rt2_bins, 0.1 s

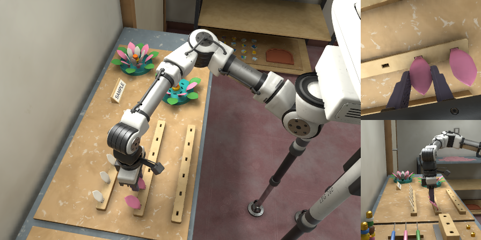R 699 197 861, -7 -1 -100, 0 100 -1, 33. Base. Camera 534 580 1652, 7 -63 -77, -99 -16 4

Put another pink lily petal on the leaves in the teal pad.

0 129 128 133 128 128 128 187 128 128 128
